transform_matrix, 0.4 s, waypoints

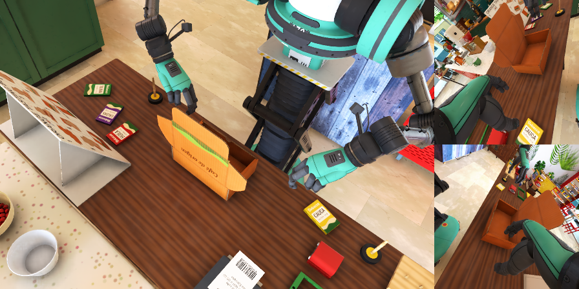R 413 -169 1039, -1 1 -100, 21 98 1, 71, tips 15 4 124, 24 90 126, 7 89 125, -10 40 66, -21 40 59. L 402 261 1044, 0 -1 -100, -73 69 -1, 71, tips 15 -4 124, 23 -90 126, 6 -90 125, -10 -41 67, -21 -39 59. Base. Camera 913 310 1750, -50 -34 -80, -63 78 6
right matrix: -0.978 0.210 -0.010 0.413 0.210 0.978 0.012 -0.169 0.012 0.010 -1.000 1.039; gripper: 0.071; thumb: 0.015 0.004 0.124; index: 0.024 0.090 0.126; middle: 0.007 0.089 0.125; ring: -0.010 0.040 0.066; little: -0.021 0.040 0.059
left matrix: -0.686 -0.727 -0.004 0.402 -0.727 0.686 -0.012 0.261 0.011 -0.005 -1.000 1.044; gripper: 0.071; thumb: 0.015 -0.004 0.124; index: 0.023 -0.090 0.126; middle: 0.006 -0.090 0.125; ring: -0.010 -0.041 0.067; little: -0.021 -0.039 0.059
base: 0.000 0.000 0.000

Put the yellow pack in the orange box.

right matrix: -0.978 0.210 -0.011 0.413 0.210 0.978 0.012 -0.170 0.013 0.009 -1.000 1.038; thumb: 0.015 0.003 0.124; index: 0.024 0.089 0.126; middle: 0.007 0.090 0.125
left matrix: -0.280 -0.960 -0.010 0.382 -0.960 0.280 -0.006 0.327 0.008 0.008 -1.000 1.004; thumb: 0.015 -0.003 0.124; little: -0.021 -0.039 0.060
